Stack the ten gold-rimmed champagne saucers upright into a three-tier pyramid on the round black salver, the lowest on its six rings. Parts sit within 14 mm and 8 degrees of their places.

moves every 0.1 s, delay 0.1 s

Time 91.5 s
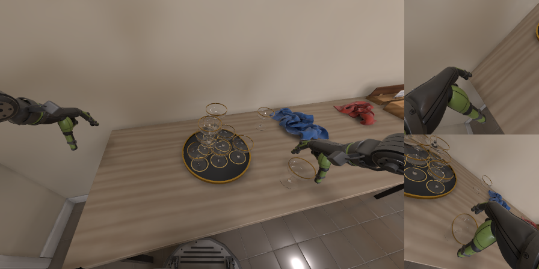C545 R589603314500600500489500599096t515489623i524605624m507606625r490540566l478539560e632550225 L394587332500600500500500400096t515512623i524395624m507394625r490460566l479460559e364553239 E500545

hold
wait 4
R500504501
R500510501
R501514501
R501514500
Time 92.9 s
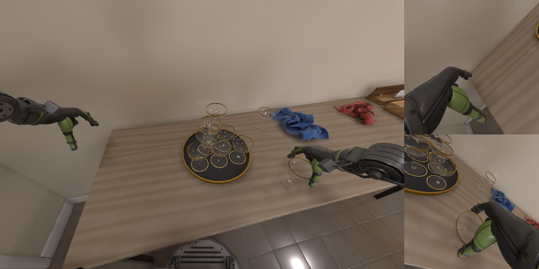C545 R589611315500600500489500599096t515489623i524605624m507606625r490540566l478539560e632551227 L394587332500600500500500400096t515512623i524395624m507394625r490460566l479460559e364553239 E500545

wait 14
R500500500t500515501i500487501m500491500
Rt500517501i500484501m500488500
R500501500t500515501i500487500m500488500
Rt500501500i500501500m500488500
Rt500506501i499496501m499500500
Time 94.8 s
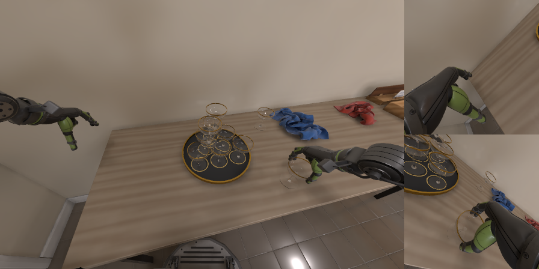C545 R589612315500600500489500599078t515501624i524594625m507595625r490540566l478539560e632551227 L394587332500600500500500400096t515512623i524395624m507394625r490460566l479460559e364553239 E500545

Rt501513501i499493501m500499500r500500498l500501498
Rt501520500i499491501m500497500r500500497l501500497
R500499499i499490501m500494500l501501497
R500495500r500500497l501501497
R500488500t500516500i499489501r500500497
R498477501501502500500l500500498
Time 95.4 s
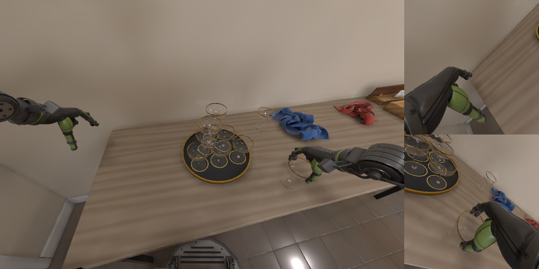C545 R589611315500600500489500599076t515504624i524594625m506595625r490540563l479540556e632551227 L394587332500600500500500400096t515512623i524395624m507394625r490460566l479460559e364553239 E500545

R495467503500504500500r500500497l500500498
R489459506500505500500
R482457510500506499500r500501497l500501498
R475459514500508499500
R468464518500508500500
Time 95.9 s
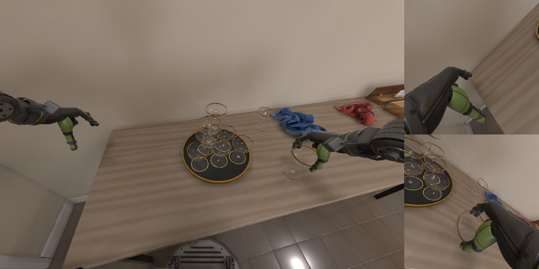C545 R584593317500600501497499600076t514503624i524594625m506595625r490540559l479540553e632552233 L394587333500600500500500400096t515512623i524395624m507394625r490460566l479460559e364553239 E500545

R463472521500509500500t501516500r500501498l500501498e488505567 Le500500499
R459478523500509500500
R457484524500509499500
R456489524500509499500r499502499
R456492524500508500500
